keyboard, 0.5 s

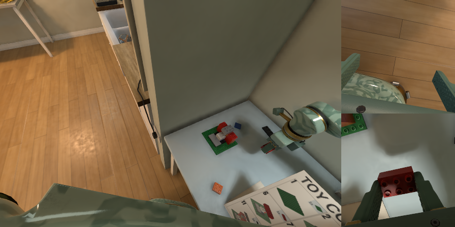R 404 515 207, 1 100 -1, 92 0 40, 47. L -331 849 -146, -33 93 -15, -40 0 92, 110. Base. Camera 1362, 0 81 59, 100 0 0

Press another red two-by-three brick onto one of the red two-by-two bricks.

R> a100 r12 w82 q1 x8
